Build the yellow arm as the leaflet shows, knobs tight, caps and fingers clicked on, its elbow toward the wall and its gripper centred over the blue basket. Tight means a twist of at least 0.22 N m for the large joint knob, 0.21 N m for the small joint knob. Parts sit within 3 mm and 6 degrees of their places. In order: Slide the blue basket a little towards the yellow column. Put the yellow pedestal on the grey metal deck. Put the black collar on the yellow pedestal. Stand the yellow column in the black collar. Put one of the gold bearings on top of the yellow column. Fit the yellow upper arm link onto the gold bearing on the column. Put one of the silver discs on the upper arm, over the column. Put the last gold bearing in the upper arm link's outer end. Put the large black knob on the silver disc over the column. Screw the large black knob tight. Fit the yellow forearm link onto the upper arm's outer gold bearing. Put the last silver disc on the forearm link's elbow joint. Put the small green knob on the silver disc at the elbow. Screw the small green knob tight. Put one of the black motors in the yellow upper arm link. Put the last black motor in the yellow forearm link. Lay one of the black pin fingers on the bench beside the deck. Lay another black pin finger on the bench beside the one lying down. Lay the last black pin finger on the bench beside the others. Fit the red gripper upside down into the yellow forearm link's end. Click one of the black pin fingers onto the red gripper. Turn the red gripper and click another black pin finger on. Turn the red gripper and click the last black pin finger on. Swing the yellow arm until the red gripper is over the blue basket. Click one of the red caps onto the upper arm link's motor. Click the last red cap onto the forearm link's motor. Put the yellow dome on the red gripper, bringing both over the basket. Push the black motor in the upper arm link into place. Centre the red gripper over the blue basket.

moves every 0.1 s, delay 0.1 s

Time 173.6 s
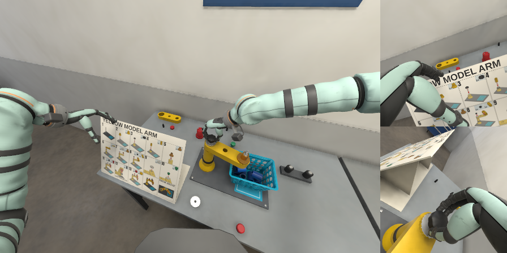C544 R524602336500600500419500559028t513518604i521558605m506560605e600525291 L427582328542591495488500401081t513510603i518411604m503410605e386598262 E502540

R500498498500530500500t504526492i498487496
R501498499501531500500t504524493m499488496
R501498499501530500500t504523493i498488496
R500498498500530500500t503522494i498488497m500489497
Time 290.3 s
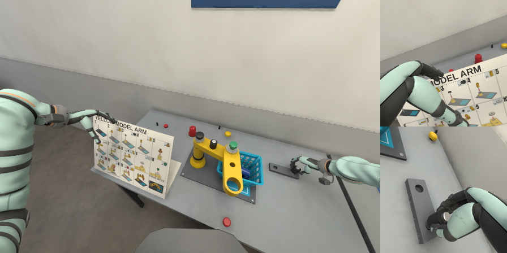C544 R631646323500600500476500597022t514524604i520558605m505558605e634553249 L427583328542591495488500401081t513510603i518411604m503410605e386598262 E502540

R489459498501498500500t502526489i498486496m500486495
R480457496501494500500t502524491i498488496m500488495
R470459495500490500500t502522492m499488496
R463462495500488500500t501521493i499489497m499489496
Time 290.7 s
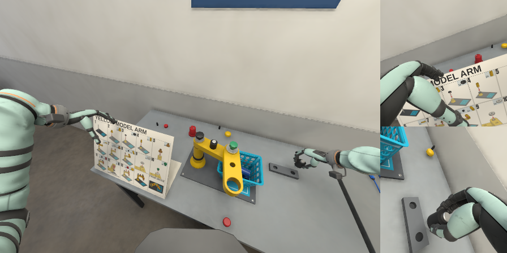C544 R625630323501600501471499596022t513523604i520558605m506558605e634541245 L427583328542591495488500401081t513510603i518411604m503410605e386598262 E502540

R460466494500486500500t501520493
R457469493499485500500i499490497
R455471493499484501500m500490496
R455472493500483501500
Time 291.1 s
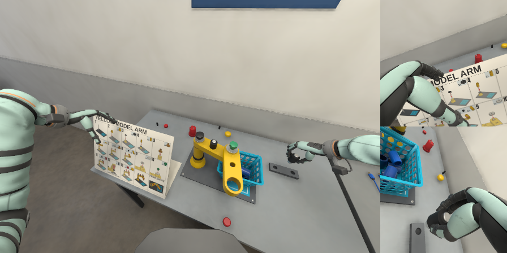C544 R607615320501600501451500587022t513523604i520558605m505558605e634535240 L427583328542591495488500401081t513510603i518411604m503410605e386598262 E502540

R454472493500483501500t502522492i498489497m500489496
R454472492500483501500
R455472491500482500500t502523492i498488497m500488496
R455472490500482500500t502523491
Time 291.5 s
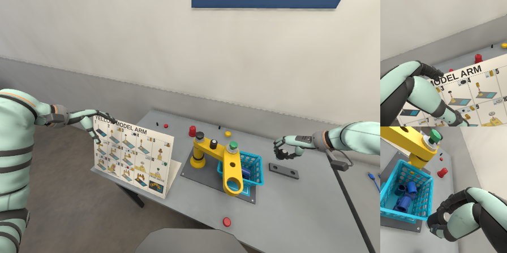C544 R588604317501600501431499572022t513523604i520558605m505558605e633533240 L427583328542591495488500401081t513510603i518411604m503410605e386598262 E502540

R455473490500483501500
R455473490500483501500
R455473489500484501500
R455473488500485501500t501522492
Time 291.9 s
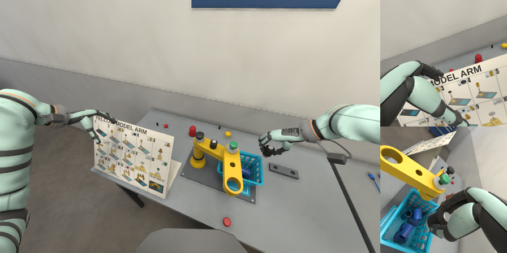C544 R568592313500600502415499552022t513524604i520558605m505558605e632532245 L427583328542591495488500401081t513510603i518411604m503410605e386598262 E502540

R455474487500485501500
R455477487500487501500
R455484487500489501500
R463500490500493501500
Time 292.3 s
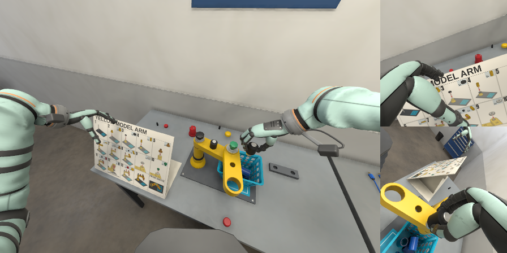C544 R548582308500600502406499534022t513524604i520558605m505559605e629531256 L427583328542591495488500401081t513510603i518411604m503410605e386598262 E502540

R474516492500496501500
R488523495e495507514
R497521497t501521493i499489497
R500511498
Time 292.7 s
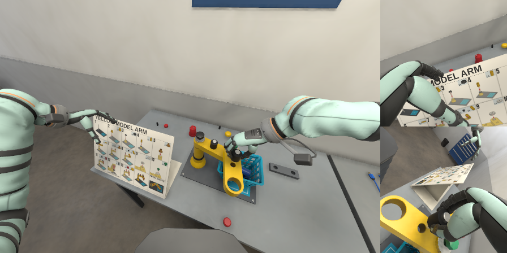C544 R539589306499600502404499528022t513524604i520558605m505559605e626533266 L427583328542591495488500401081t513510603i518411604m503410605e386598262 E502540

R501503499
Rm500489496
Rt502521493
R500498499
Rt502520493
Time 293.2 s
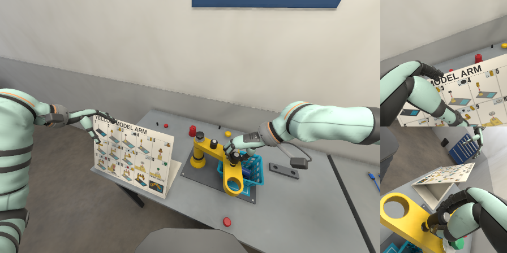C544 R539592306499600502404498528022t513523604i520558605m505558605e625534267 L427583328542591495488500401081t513510603i518411604m503410605e386598262 E502540

hold
R501499499
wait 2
R502504498500500501500
R502509497500500502500
R502510498
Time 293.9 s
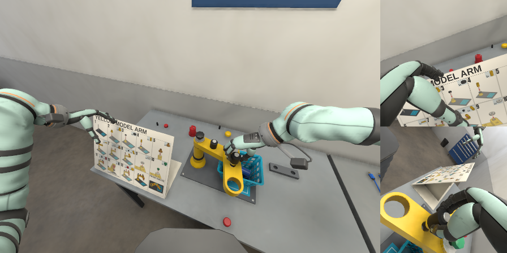C544 R539592306499600502404498528022t513523604i520558605m505558605e626535266 L427583328542591495488500401081t513510603i518411604m503410605e386598262 E502540

R501509499
R500508499
R500507499
R500504499
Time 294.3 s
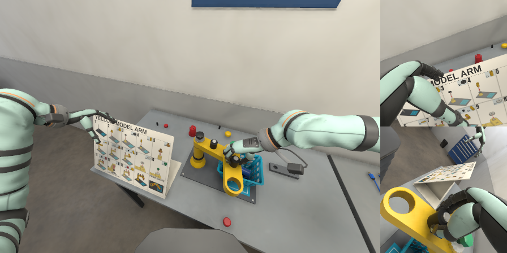C544 R539597305497600502404497528022t513523604i520558605m505558605e626537267 L427583328542591495488500401081t513510603i518411604m503410605e386598262 E502540

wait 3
Rt501511497i499495499m500494498
Rt499500500i500499500m500499500
Rt500499500i500501500m500501500
Rt500499500i500502500m500502500
Rt500499500i500502500m500502500
